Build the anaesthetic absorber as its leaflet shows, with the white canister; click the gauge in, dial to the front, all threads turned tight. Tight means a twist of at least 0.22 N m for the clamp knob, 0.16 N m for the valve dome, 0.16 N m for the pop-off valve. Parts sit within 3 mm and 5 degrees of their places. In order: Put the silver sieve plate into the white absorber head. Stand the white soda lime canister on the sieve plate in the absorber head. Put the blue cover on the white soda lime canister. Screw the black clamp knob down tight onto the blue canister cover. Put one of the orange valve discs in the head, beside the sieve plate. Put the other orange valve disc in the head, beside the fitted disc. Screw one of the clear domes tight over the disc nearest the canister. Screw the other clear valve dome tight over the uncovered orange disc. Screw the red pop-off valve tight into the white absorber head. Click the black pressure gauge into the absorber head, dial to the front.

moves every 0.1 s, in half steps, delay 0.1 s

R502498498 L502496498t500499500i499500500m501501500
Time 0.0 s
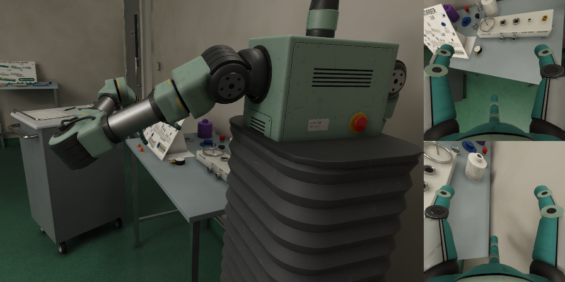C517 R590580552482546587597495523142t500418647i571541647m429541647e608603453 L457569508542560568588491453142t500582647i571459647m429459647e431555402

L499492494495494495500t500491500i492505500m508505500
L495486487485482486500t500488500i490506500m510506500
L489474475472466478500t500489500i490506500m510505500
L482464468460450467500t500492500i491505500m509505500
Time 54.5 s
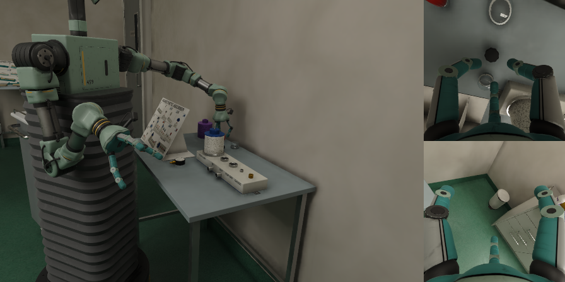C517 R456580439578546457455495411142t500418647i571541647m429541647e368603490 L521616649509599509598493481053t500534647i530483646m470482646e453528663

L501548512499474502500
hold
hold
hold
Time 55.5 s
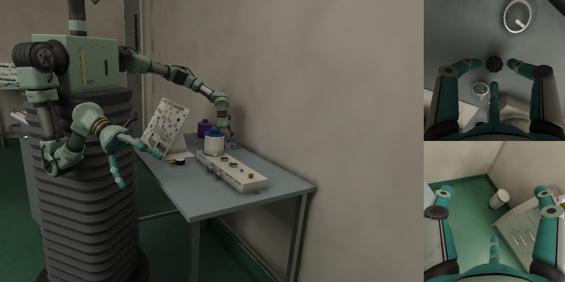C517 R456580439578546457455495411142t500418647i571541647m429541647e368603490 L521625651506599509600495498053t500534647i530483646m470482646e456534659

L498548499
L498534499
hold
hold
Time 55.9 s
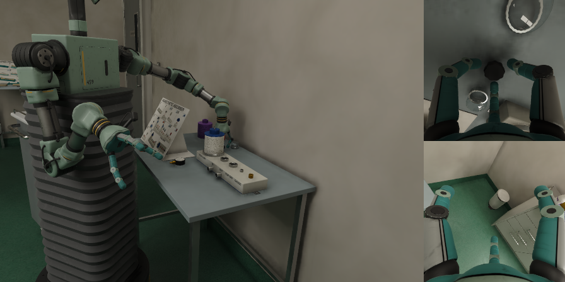C517 R456580439578546457455495411142t500418647i571541647m429541647e368603490 L521633651505600508600495498053t500534647i530483646m470482646e457539655

L496498500t500496500i497502500m503502500
Lt500495500i496502500
Lt500495500m504502500
Lt500495500i496502500m503502500
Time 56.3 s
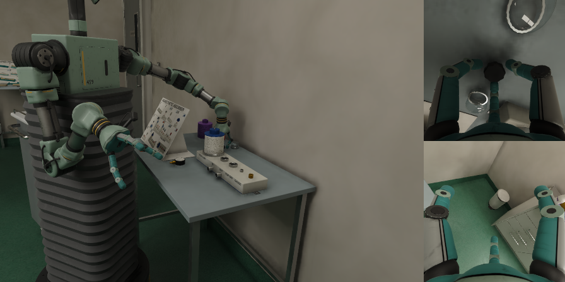C517 R456580439578546457455495411142t500418647i571541647m429541647e368603490 L521633651505600508600495498047t500531647i527484646m472484646e457539655

Lt500495500i496502500m503502500
Lt500495500m503502500
Lt500495500i496502500m503502500
Lt500495500i496502500m503502500
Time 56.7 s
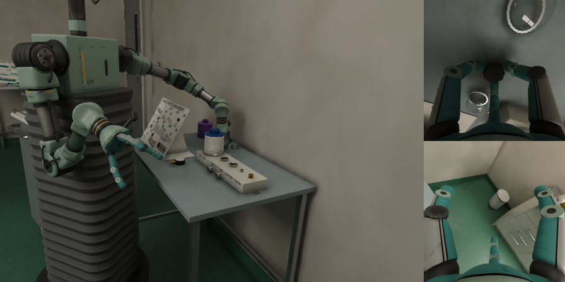C517 R456580439578546457455495411142t500418647i571541647m429541647e368603490 L521633651505600508600495498037t500524647i523486647m476486646e457539655

Lt500498499i497502499
Lt500493497i491505497m509505497
Lt500488494i486509493m515509493
Lt500487494i484510492m516509492
hold
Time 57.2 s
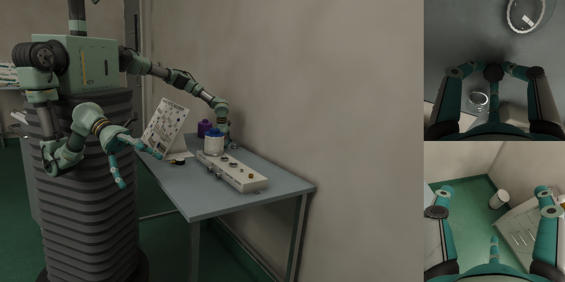C517 R456580439578546457455495411142t500418647i571541647m429541647e368603490 L521633651505600508600495498034t500523646i522487646m477486646e457539655

Lm515509493
hold
hold
L496472498501498498500
L497448494500494500500
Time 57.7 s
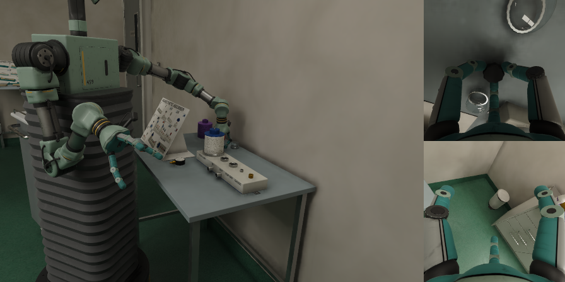C517 R456580439578546457455495411142t500418647i571541647m429541647e368603490 L521633651505600508600495498034t500523646i522487646m478486646e457539655

L494426481498478499500
L490416463497456501500
L484408444496430500500
L480402429494412499500
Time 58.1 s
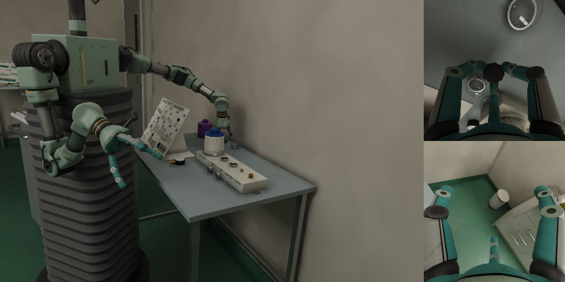C517 R456580439578546457455495411142t500418647i571541647m429541647e368603490 L520621647504600508598495518034t500523646i522487646m478486646e456532659

L479398419493398501500
L479398415495392502500
L479398415496390503500
L477398414496390503500
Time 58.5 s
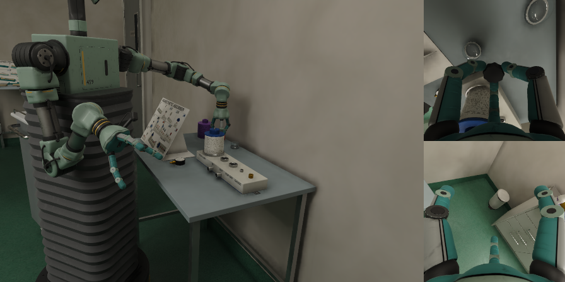C517 R456580439578546457455495411142t500418647i571541647m429541647e368603490 L518607635500600506578496562034t500523646i522487646m478486646e456528660

L477398414498390504500
L477398414498390504500
L477398414500390504500t500489495i484508492m514510493
L478402417502392505500
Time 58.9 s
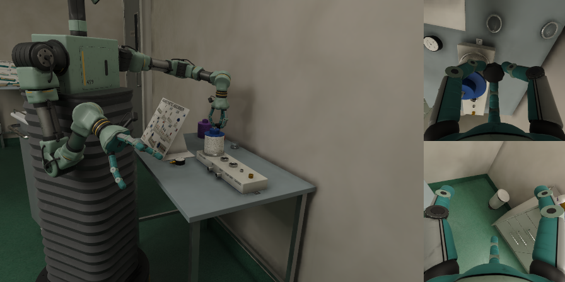C517 R456580439578546457455495411142t500418647i571541647m429541647e368603490 L514589620496600503521498598034t500523646i522487646m477487646e459524658

L478414421502402505500e532480469
L481432427502414505500
L481458432503426506500
L483484437502438505500
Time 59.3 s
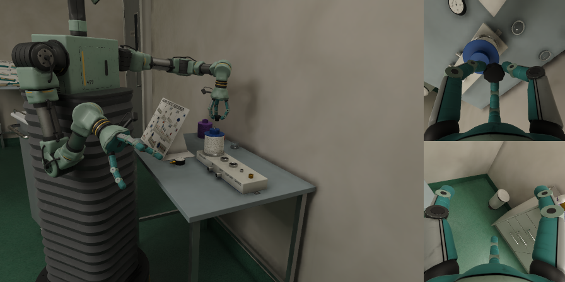C517 R456580439578546457455495411142t500418647i571541647m429541647e369603490 L511579609492600501476497597034t500523646i521487646m477487646e462522655

L485510451503454504500
L490526468501472503500
L493524483
L495514493500494500500
